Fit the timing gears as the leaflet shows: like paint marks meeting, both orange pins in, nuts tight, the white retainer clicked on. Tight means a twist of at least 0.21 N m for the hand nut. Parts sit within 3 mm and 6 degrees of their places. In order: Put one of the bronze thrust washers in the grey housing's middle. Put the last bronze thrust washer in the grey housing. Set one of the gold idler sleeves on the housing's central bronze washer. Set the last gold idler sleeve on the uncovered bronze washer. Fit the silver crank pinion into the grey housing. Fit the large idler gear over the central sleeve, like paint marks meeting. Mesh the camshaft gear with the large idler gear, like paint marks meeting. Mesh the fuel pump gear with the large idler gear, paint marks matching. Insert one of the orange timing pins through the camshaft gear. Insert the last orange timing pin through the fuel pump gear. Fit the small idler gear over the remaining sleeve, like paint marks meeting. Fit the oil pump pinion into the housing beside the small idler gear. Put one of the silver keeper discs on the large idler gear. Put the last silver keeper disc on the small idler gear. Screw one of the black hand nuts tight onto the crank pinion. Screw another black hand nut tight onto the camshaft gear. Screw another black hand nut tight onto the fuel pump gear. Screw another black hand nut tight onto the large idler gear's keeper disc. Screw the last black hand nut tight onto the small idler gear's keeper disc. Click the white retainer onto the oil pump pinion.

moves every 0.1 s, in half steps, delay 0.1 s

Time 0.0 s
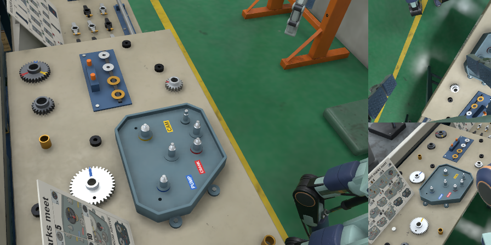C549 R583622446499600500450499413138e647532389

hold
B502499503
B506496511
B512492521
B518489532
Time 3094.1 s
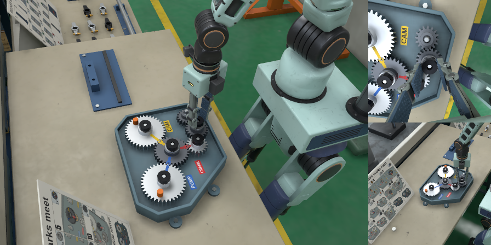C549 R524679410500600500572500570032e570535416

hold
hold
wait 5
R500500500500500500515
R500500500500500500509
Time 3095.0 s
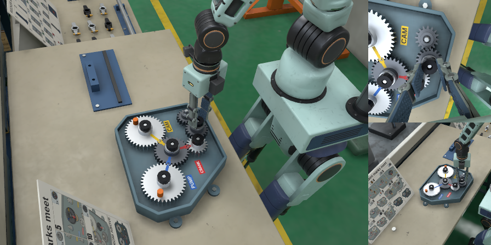C549 R524679410500600500572500570031e570535416

hold
hold
hold
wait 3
R500500500500500500478
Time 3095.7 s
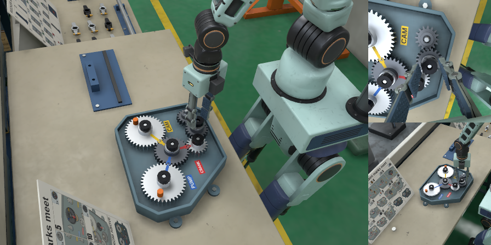C549 R524679410500600500572500570041e570535416

hold
hold
hold
hold
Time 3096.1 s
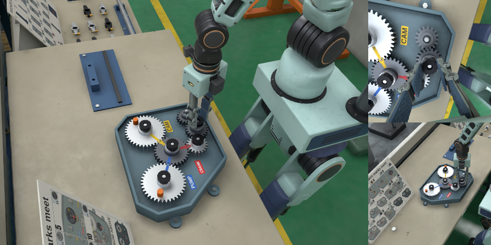C549 R524679410500600500572500570032e570535416

hold
hold
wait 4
R500500500500500500515
R500500500500500500509
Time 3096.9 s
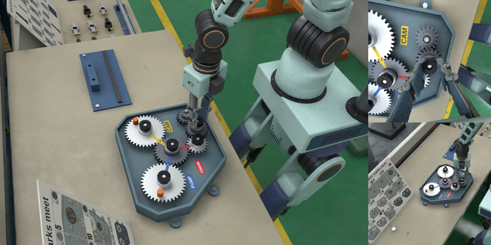C549 R524679410500600500572500570032e570535416

hold
hold
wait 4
R500500500500500500478
hold
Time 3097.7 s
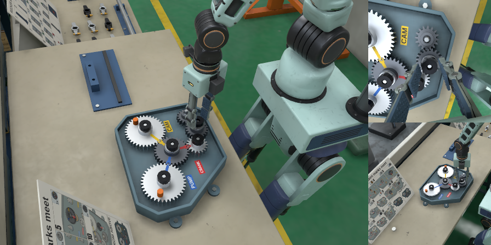C549 R524679410500600500572500570041e570535416

hold
hold
hold
hold
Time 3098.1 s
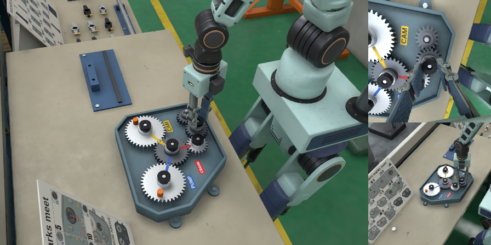C549 R524679410500600500572500570032e570535416

hold
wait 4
R500500500500500500515
R500500500500500500509
hold
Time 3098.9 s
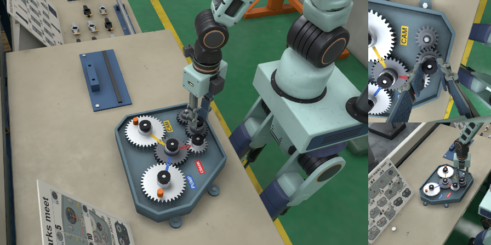C549 R524679410500600500572500570033e570535416

hold
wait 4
R500500500500500500478
hold
hold
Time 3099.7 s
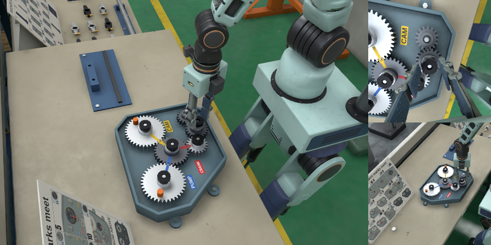C549 R524679410500600500572500570039e570535416

hold
hold
hold
hold
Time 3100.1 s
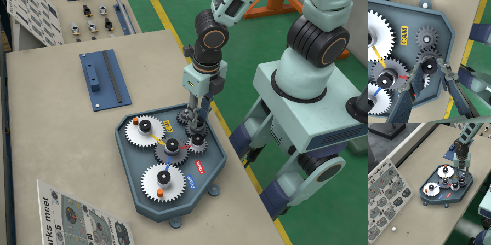C549 R524679410500600500572500570031e570535416

hold
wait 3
R500500500500500500514
R500500500500500500509
hold
